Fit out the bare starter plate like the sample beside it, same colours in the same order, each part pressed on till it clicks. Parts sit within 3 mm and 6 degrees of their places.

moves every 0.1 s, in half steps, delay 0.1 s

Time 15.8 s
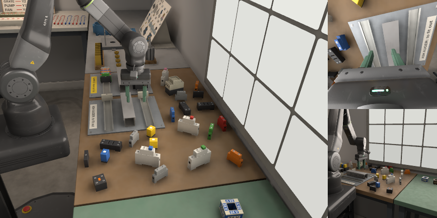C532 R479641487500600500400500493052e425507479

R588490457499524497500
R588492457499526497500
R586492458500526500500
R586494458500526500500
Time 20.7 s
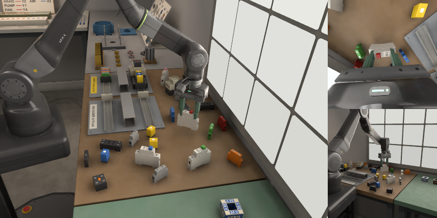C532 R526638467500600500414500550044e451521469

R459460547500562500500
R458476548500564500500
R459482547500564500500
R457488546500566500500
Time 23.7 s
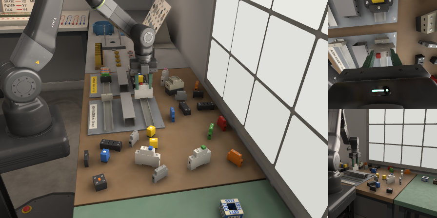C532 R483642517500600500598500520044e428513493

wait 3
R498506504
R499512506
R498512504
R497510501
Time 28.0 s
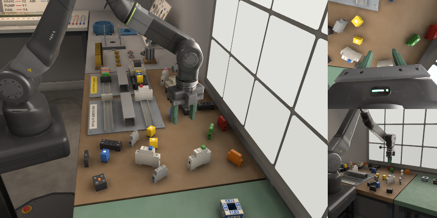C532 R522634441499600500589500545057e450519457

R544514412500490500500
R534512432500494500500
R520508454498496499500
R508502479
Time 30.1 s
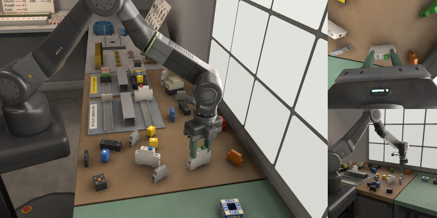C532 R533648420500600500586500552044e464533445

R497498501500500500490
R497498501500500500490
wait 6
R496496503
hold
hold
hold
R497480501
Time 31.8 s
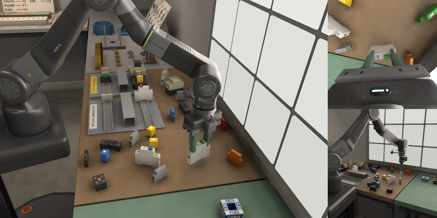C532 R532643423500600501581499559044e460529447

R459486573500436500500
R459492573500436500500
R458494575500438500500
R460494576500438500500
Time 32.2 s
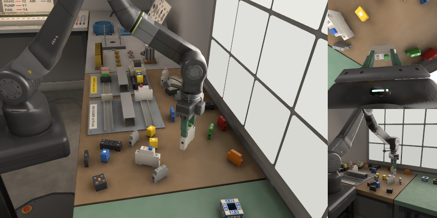C532 R523640439500600500545500590044e453522456

R459494573502436501500
R459496573502436501500
R458498575500436500500
R458496575500436500500
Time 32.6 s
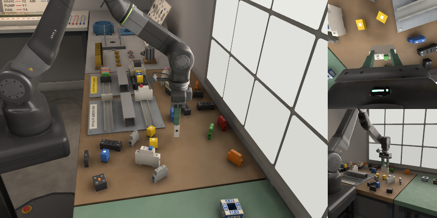C532 R514639455500600500497500600044e447517464

R458498575500436500500
R461498574500438500500
R459500573500438500500
R459500573502436501500
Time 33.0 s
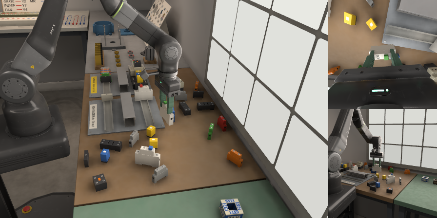C532 R506639472500600500450500586044e440514472

R459498573502436501500
R459500573500436500500
R459502573500436500500
R459502573500438500500
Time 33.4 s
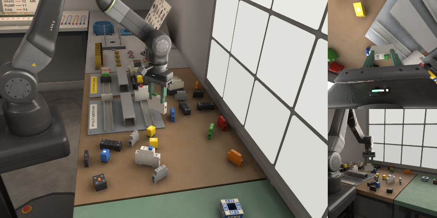C532 R497639489500600500414500552044e435512479

R460502572502438501500
R461506570502438501500
R463508566500442500500
R471508550500456500500
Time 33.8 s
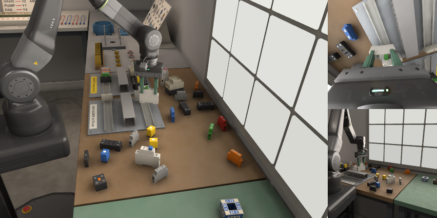C532 R488641505500600500400500505044e430512487

R481506533502472501500
R490502515503486499500
hold
R498498499500500500500
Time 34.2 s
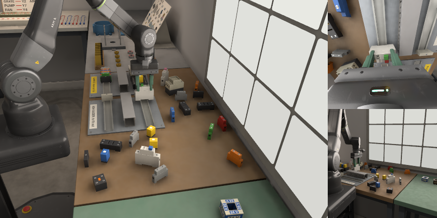C532 R484642513500600500402500481044e428513491

hold
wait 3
R499498497
hold
hold
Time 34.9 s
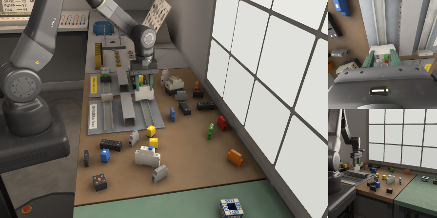C532 R484642513500600500402500481044e428513491

hold
hold
hold
R499498497
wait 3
R497506501
R497514505
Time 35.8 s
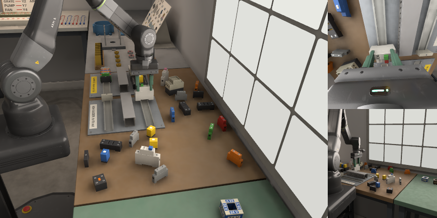C532 R484642513500600500402500481044e428513491

R497516505
R497512501
R499512497
R499514497
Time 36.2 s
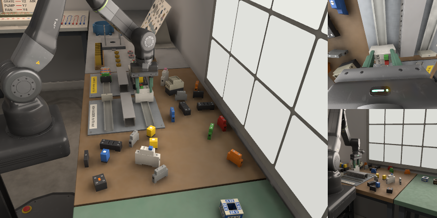C532 R483646514500600500402500481044e430514493

R499520497
R499528497
R499528497
hold
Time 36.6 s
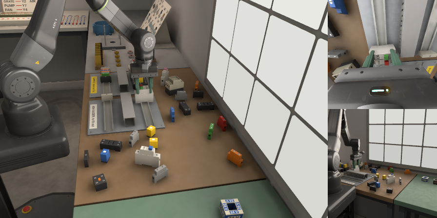C532 R483646514500600500402500481044e431515493

R500516496
R500506496
R500500496
R500494496
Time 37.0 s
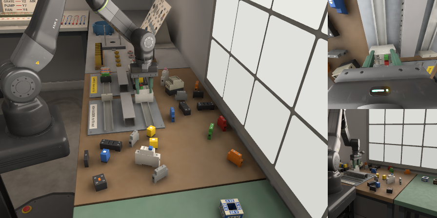C532 R483646514500600500402500481044e430515493

hold
R500492496
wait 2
R500494496500500500510
R500494496500500500508
hold
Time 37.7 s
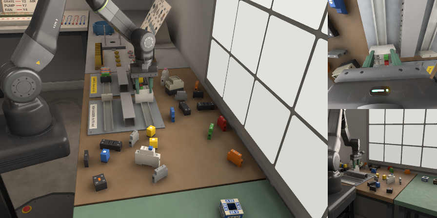C532 R483646514500600500402500481044e430515493

hold
R499496497
hold
R498490499
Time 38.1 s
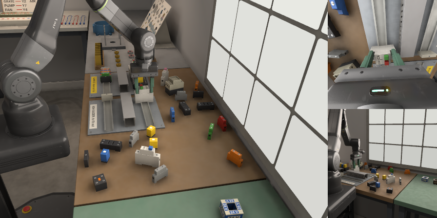C532 R484646514500600500402500481052e430514493

R498472499
R500458482500502500500
R502456452500506500500
R505464422500510500500
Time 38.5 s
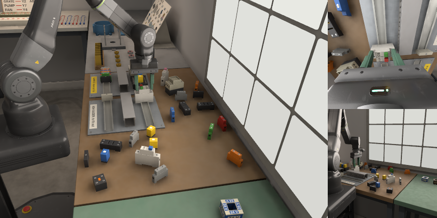C532 R484640513500600500402500481052e427512490

R508480403500512500500
R507494396500514500500
R506498394500514500500
R508498394500514500505
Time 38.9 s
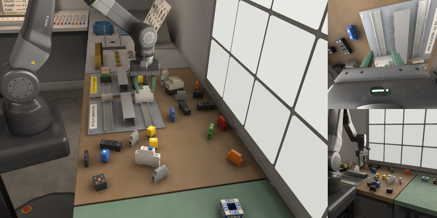C532 R485635493500600500400500490052e425508479

R508500394498514499500
R508502394498514499500
R508502394498512499500
R508504394497512501500
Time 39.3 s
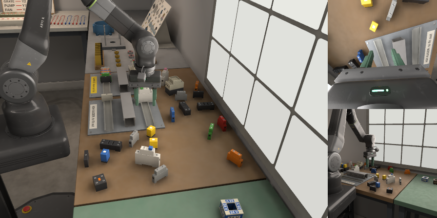C532 R487636469500600501400500501057e427507469

R505504395499514502500
R507504396500514500500
R508504394498514499500
R509506397498514499500
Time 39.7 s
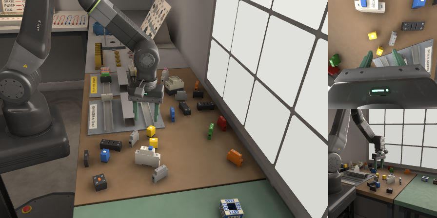C532 R489637446500600501401499511057e431507459

R507506401498512499500
R506504416498510499500
R503502439498508499500
R502502465498506499500
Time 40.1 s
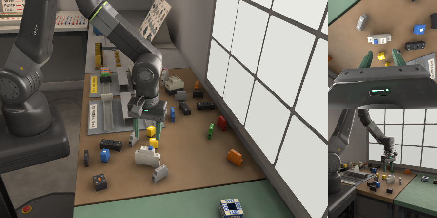C532 R491638424500600501402500521057e435510449

R500500487
R498498499
hold
hold
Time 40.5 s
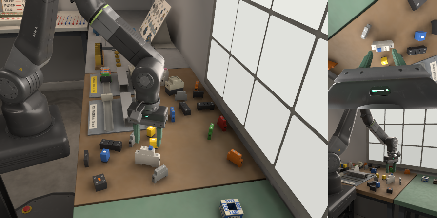C532 R492638419500600500403500523057e436511446

hold
hold
R498498504
hold
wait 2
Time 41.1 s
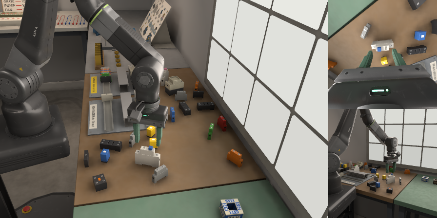C532 R492638420500600500403500523057e436511447

R497518501
R496536503
R499540502
R499534502
